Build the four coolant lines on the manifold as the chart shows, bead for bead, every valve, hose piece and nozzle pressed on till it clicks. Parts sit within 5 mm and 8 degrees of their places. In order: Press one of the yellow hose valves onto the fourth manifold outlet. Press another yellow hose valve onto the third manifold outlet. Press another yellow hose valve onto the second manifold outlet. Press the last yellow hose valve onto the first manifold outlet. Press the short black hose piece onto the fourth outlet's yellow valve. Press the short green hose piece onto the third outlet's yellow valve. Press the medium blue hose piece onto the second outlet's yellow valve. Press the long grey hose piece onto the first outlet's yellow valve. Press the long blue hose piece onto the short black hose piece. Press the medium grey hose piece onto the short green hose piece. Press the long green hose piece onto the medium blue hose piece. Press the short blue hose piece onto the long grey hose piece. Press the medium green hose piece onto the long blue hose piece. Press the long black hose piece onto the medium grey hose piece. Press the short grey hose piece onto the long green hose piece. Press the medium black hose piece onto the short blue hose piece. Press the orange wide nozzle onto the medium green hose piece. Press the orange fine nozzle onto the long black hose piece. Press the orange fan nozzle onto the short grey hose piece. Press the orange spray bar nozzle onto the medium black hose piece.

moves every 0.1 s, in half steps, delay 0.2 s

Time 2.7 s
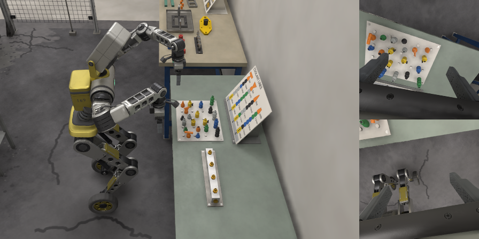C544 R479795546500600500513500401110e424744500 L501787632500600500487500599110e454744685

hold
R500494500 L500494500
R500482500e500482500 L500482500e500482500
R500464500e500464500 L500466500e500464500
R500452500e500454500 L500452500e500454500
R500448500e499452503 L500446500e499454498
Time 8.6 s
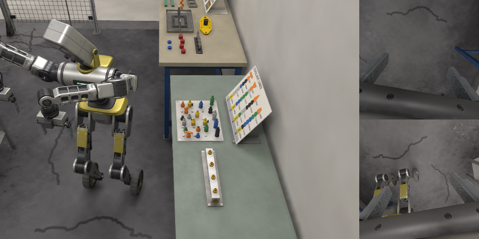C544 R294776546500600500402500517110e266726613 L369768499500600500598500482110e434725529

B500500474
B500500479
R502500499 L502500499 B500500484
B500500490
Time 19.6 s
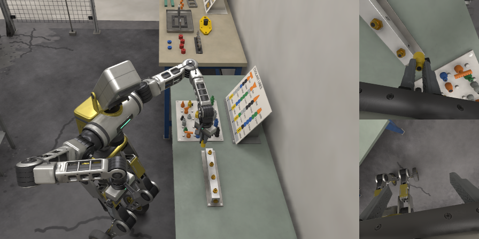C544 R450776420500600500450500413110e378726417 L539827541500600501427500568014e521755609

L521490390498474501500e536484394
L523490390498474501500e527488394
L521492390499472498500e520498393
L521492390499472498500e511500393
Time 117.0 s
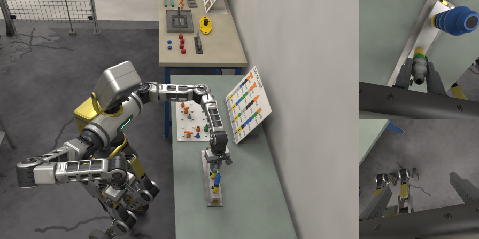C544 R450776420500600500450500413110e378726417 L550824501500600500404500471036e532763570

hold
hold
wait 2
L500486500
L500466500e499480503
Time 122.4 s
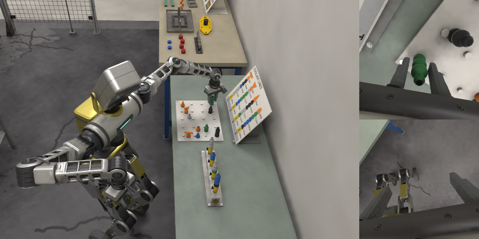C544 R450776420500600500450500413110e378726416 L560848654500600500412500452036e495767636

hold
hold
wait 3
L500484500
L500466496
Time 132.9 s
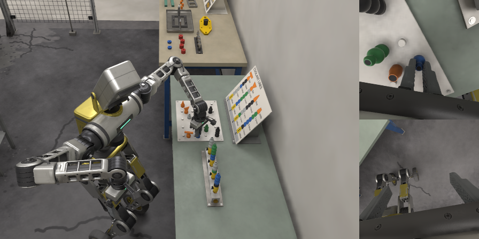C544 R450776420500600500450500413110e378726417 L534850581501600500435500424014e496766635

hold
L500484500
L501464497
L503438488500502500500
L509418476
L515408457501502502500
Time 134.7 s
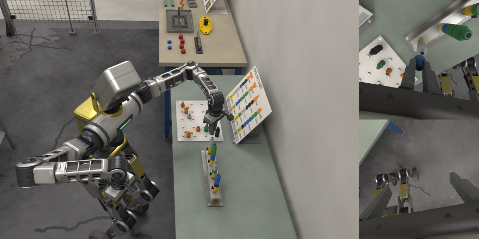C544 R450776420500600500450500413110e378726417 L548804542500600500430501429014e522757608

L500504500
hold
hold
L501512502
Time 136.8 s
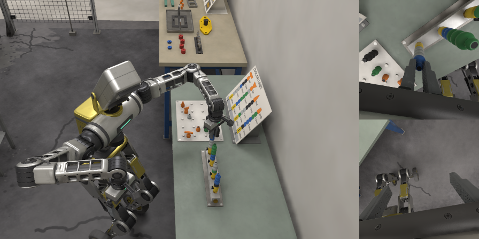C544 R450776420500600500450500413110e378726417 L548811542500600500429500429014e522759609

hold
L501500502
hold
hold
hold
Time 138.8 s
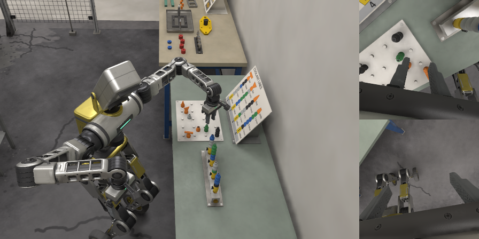C544 R450776420500600500450500413110e378726417 L547816578501600500429501429036e499765634

L499568558
L498560538
L499552521500500500500
L500538509
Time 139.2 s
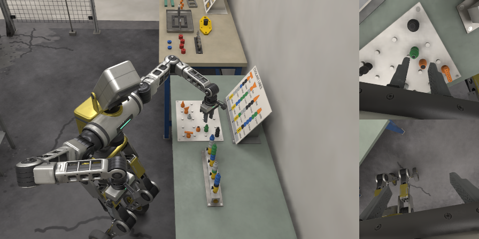C544 R450776420500600500450500413110e378726417 L547831592501600500429501429036e492766638

L501522502
L500510500
L500502500
hold
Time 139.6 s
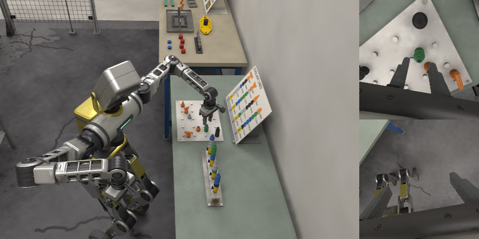C544 R450776420500600500450500413110e378726417 L547838594500600500429500429036e492766637

hold
L500516500
L500532500
L500546500
L500552500
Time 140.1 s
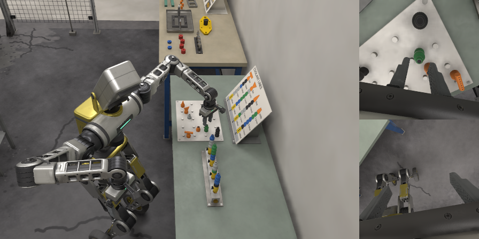C544 R450776420500600500450500413110e378726417 L547839594501600500429501429036e493766637

L500548500
L500536500
L500524500
L500514500
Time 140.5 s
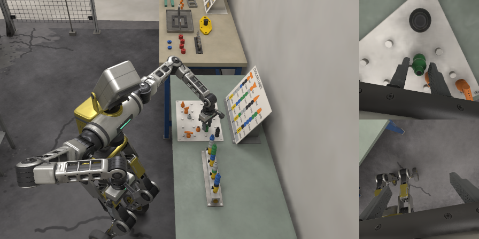C544 R450776420500600500450500413110e378726417 L547849594500600500430500429036e496766636

L500508500
L500502500
hold
L500498500500500500464
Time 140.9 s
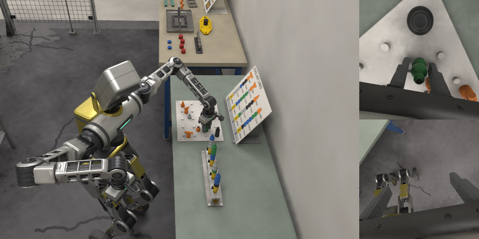C544 R450776420500600500450500413110e378726417 L547853594501600500429501429036e497767635

hold
hold
hold
hold
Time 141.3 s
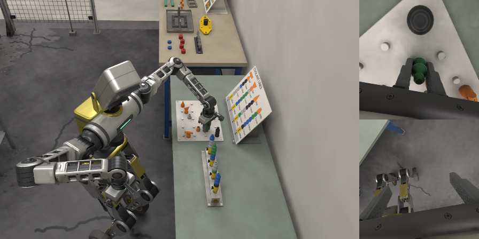C544 R450776420500600500450500413110e378726417 L547853594500600500429501429024e497767635

hold
L500486500
L500464500
L499434498
L500410496
Re502500499 L502396490e482504509
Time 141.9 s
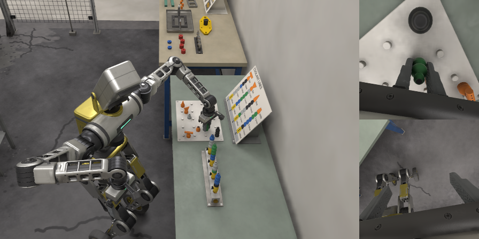C544 R450776420500600500450500413110e378726417 L547848594501600500430501429024e494766636

L500392482
L501390471
L501396460
L503406441
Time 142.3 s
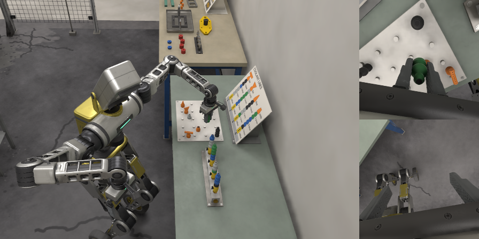C544 R450776420500600500450500413110e378726416 L547828592501600500429501429024e492766638

L503418423
L505438407
L505458398
L506474391
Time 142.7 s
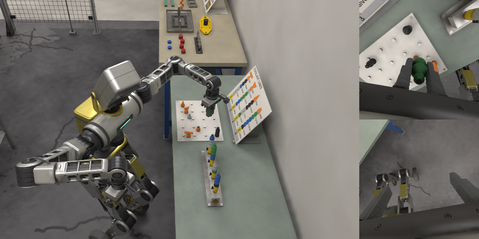C544 R450776420500600500450500413110e378726416 L548808580501600500429501429024e500764633

L504480387
L504484387e561474422
L504484387e555474416
L506484386e549476412
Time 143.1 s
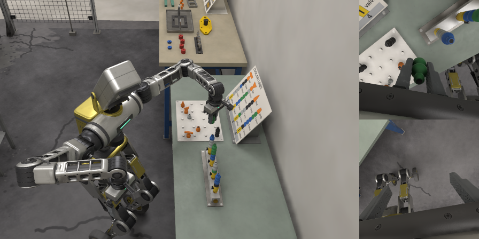C544 R450776420500600500450500413110e378726416 L548801557500600501429501429024e515759619

L506486386e542476407
L504486387
L504484387
L505484389
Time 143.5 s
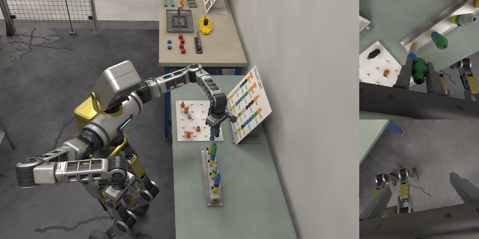C544 R450776420500600500450500413110e378726416 L549797532500600501429501429024e526753599

L505486389
L506490386
L505496389
L505510398
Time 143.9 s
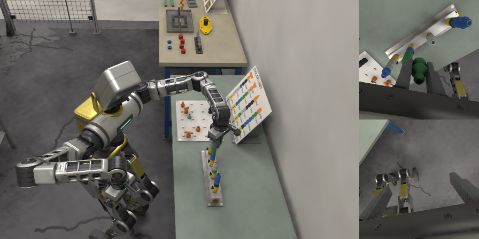C544 R450776420500600500450500413110e378726417 L550794505500600501429500429024e530750569

L505524409
L505538436
L503544461
L504538485
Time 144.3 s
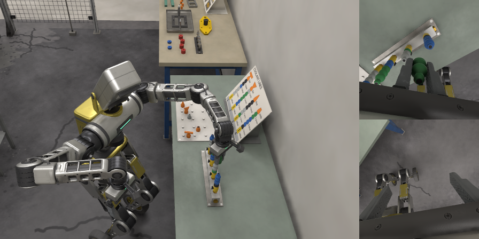C544 R450776420500600500450500413110e378726417 L550796483500600501429500429024e527751550

L502524495
L500512500
hold
hold
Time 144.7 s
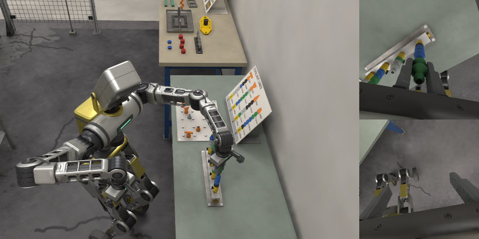C544 R450776420500600500450500413110e378726417 L550803480500600500429501429024e527754548

hold
L501512502
L503522501
L502526499
L500522500
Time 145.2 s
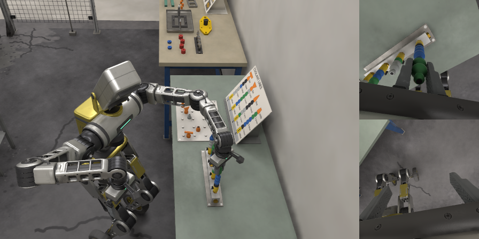C544 R450776420500600500450500413110e378726416 L550804480500600500429501429024e527755548

L500522500
L501522502501500502500
L502528504
L502532504
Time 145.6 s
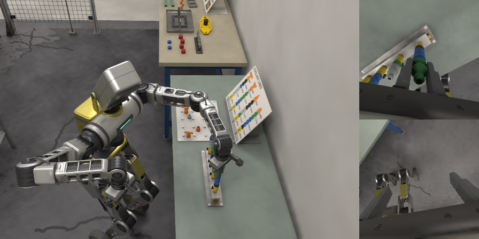C544 R450776420500600500450500413110e378726416 L551808480501600500429500429024e527757548

L502534504504500503500
L502532504
hold
hold
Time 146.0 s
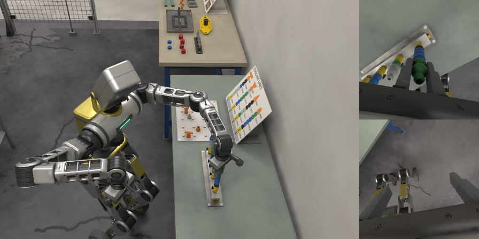C544 R450776420500600500450500413110e378726416 L551809480500600500429500429024e527757548

L501516502502500499500
L501504502
L501500502500500500500
L501498502
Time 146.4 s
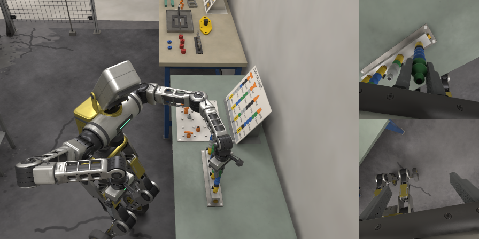C544 R450776420500600500450500413110e378726416 L551809480500600500429500429024e527757548

hold
L500496500
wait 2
L500498500500500500511
hold
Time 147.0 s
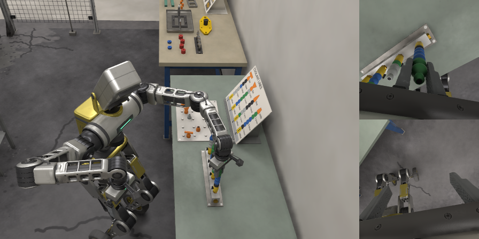C544 R450776420500600500450500413110e378726417 L551809480500600500429500429024e528757549

L500500500
L500502500
hold
hold
hold
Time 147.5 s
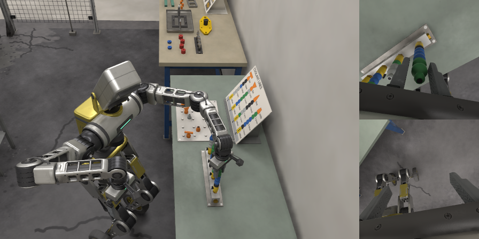C544 R450776420500600500450500413110e378726417 L551808480500600500429500429035e527757548

hold
L500486500
L500468500
L500440500
L501426506
L502432528
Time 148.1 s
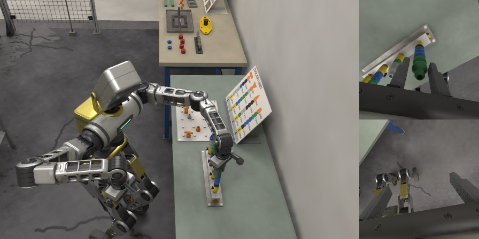C544 R450776420500600500450500413110e378726417 L551805480500600500429500429035e527755548

L506452555
L511476583500498500500
L511496601
L510512608e510504608
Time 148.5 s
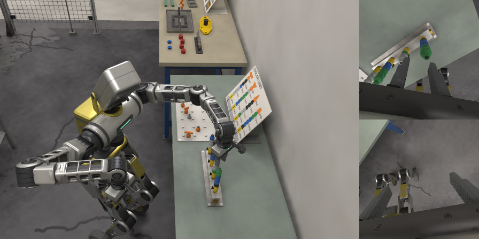C544 R450776420500600500450500413110e378726416 L551792486500600500429500429035e528749553

L510520610500498500500
L512524609
L511526608503498501500
L511524608503498501500
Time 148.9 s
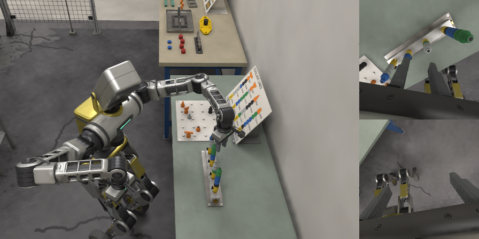C544 R450776420500600500450500413110e378726416 L554794512501600499431500428035e530751582

L511524608501498502500
L510526610
L510526608500498500500
L511524608
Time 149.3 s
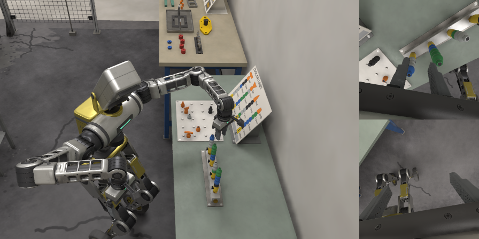C544 R450776420500600500450500413110e378726416 L557799535500600500432500427035e525756602

L511524608502498499500
L511530608
L511538603501498502500
L511550597
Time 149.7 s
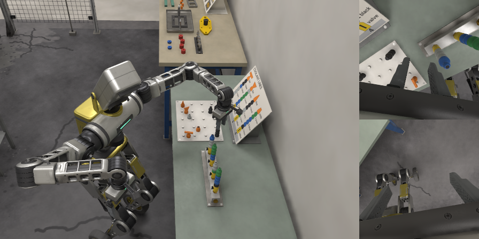C544 R450776420500600500450500413110e378726416 L560804558501600500433500426035e516760618

L508564587500498500500
L506574568
L505578548502498499500
L505570529
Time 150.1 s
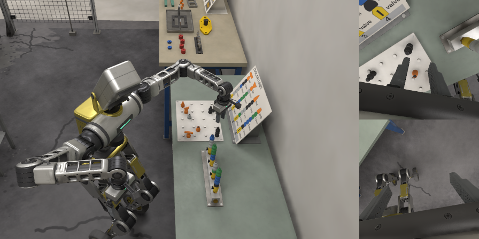C544 R450776420500600500450500413110e378726416 L562816578500600499434500425035e507764627

L502558513
L500540504
L501524502
L500510500
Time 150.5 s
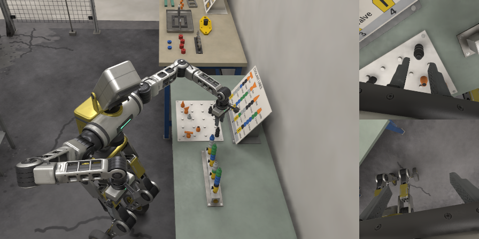C544 R450776420500600500450500413110e378726416 L562831584500600500434500425035e506766628

hold
hold
hold
L502516499
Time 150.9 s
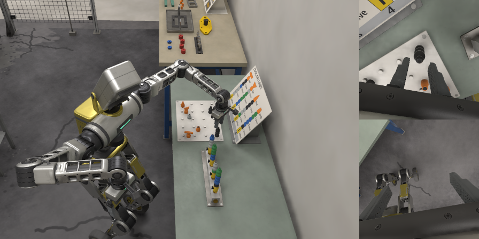C544 R450776420500600500450500413110e378726416 L562833584500600500434501425035e506766628

L502534499
L500550500e508502494
L500554500e510502493
L500548500e510500493
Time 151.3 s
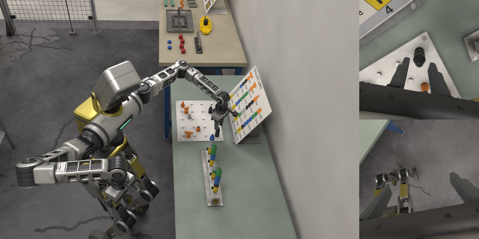C544 R450776420500600500450500413110e378726416 L563839584500600500434500425035e507767627

L500538500e506506493
L500524500
L500516500
L500506500
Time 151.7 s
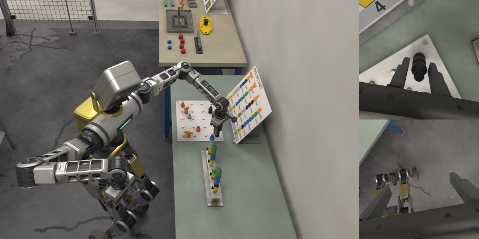C544 R450776420500600500450500413110e378726416 L563847584500600500434501425035e509767625

hold
hold
L500500500500498500464
hold
hold
